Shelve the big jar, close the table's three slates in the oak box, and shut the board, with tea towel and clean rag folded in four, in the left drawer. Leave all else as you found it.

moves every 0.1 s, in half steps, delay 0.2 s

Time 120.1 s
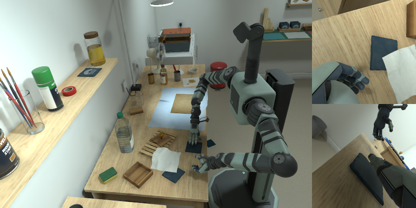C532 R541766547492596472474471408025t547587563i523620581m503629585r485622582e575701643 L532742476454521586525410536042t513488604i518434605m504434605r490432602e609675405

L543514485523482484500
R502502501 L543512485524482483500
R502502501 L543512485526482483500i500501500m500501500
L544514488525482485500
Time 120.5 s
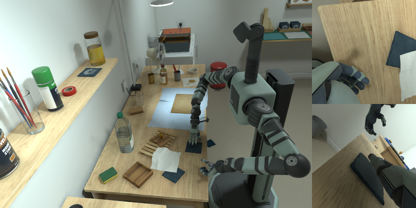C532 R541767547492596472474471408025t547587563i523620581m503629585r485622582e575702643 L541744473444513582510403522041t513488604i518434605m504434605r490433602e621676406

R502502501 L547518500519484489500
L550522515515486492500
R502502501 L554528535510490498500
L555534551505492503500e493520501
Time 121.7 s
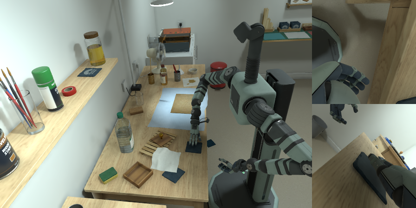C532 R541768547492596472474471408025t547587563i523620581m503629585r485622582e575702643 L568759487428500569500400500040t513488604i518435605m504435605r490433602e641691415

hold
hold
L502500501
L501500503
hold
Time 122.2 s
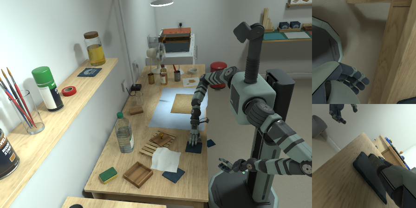C532 R541768547492596472474471408025t547587563i523620581m503629585r485622582e575702643 L568759488428500569499400500040t513488604i518435605m504435605r490433602e641690415

hold
R504502502
R504506502
R505508503
R505508503
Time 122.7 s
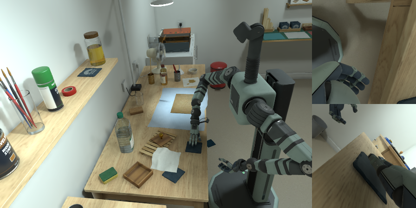C532 R541769547492596472474471408025t547587563i523620581m503629585r485622582e575702643 L568759488428500569499400500040t513488604i518435605m504435605r490433602e641691415

R505508503
R504506502
hold
R502500501
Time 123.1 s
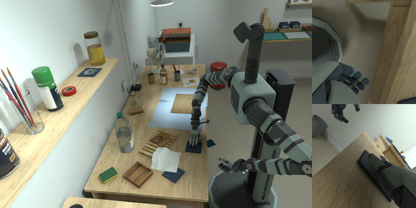C532 R542771548492596472474471408025t547587563i523620581m503629585r485622582e576703643 L568759488428500569499400500040t513488604i518435605m504435605r490433602e641691415

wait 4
R502500501
hold
hold
hold
R502500501
hold
R502502501
R502502501
R502502501
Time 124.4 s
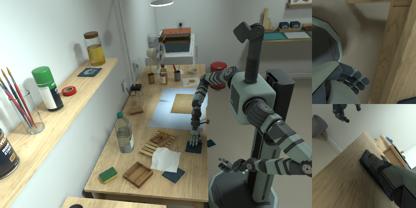C532 R542771548492596472474471408025t547587563i523620581m503629585r485622582e576703643 L568759488428500569499400500040t513488604i518435605m504435605r490433602e641691415

R502502501
R502502501
R502502501m501499501
R502502501 L502500501
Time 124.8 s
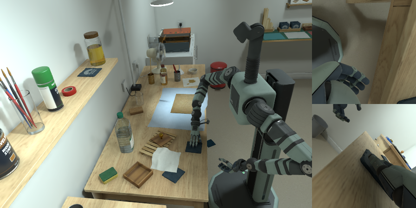C532 R542772548492596472475471408025t547587563i523620581m503630585r485622582e576703643 L568759488428500569499400500040t513488604i518435605m504435605r490433602e641691415

hold
Ri500499501
Rm500499501
Ri499499501m500498501
R503502499i499499502
R504502495m500498502
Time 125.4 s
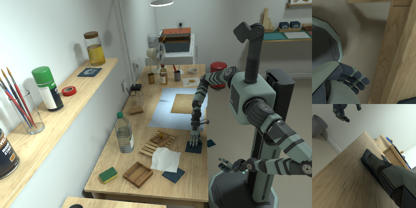C532 R542772548492596472474471408025t547587563i523620581m504630584r485622581e576703643 L568759488428500569499400500040t513488604i518435605m504435605r490433602e641691415

R505502489m501499501r500499501
R508502484i500500501m501500501
R510504480m501499501
R512502479i501500500m501499502
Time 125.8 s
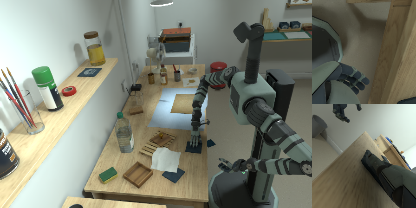C532 R543772546492596471474470408025t547587563i522621581m504630584r485622582e576704642 L568759488428500569499400500040t513488604i518435605m504435605r490433602e641691415

R511502481i501500500m500497503
R510502480
R510504480i501500500m500496504
R511504481i500499501
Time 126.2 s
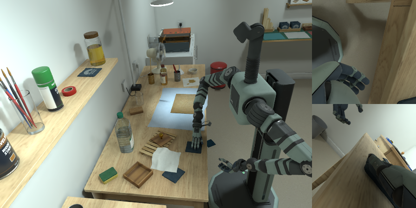C532 R544772542492595471474470408026t547587563i522622580m503630584r485622581e574706640 L568759488428500569499400500040t513488604i518435605m504435605r490433602e641691415

R511502481i501500500m501498503r501498502
R512502479i500500499
R510504478i500499500
R510504480i500499501m501496505
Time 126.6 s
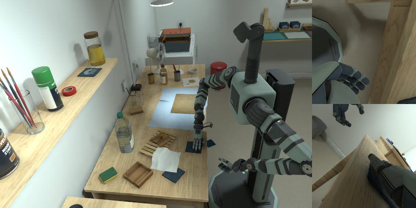C532 R546772538492595471474470408026t547587563i523622580m503630584r485622581e573708638 L568759488428500569499400500040t513488604i518435605m504435605r490433602e641691415

R511502481r501498503
R511504481i500500501m501495506
R511504481i500499502
R511504481i500499501
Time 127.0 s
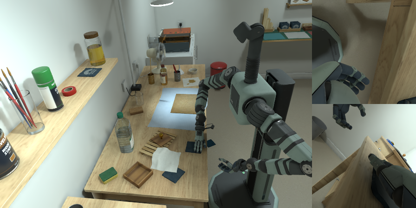C532 R548772534492595471474470408025t547587563i523621580m503629586r485622581e572710635 L568759488428500569499400500040t513488604i518435605m504435605r490433602e641691415

R511502481i499500500m501498503r501498502
R510502483i500501498m501498502r501499501
R511502481i500501498
R509502482m501498502r500501499
